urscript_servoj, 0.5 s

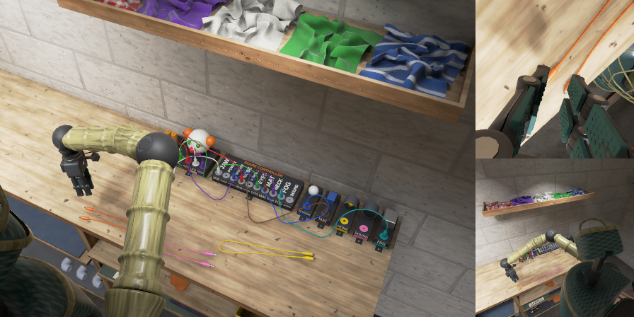R joints 102 -12 62 75 118 73 144, 646 321 955, -14 -11 -98, -91 -37 17, 24. Torso joints 738. Camera -117 -545 2249, 63 22 -75, 33 -95 0
servoj([1.7825, -0.2129, 1.0861, 1.3069, 2.0651, 1.2706, 2.5177])
rq_move(199)
set_torso([0.738])

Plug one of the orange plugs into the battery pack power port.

servoj([1.8625, -0.2281, 0.9925, 1.4295, 2.0113, 1.0105, 2.9696])
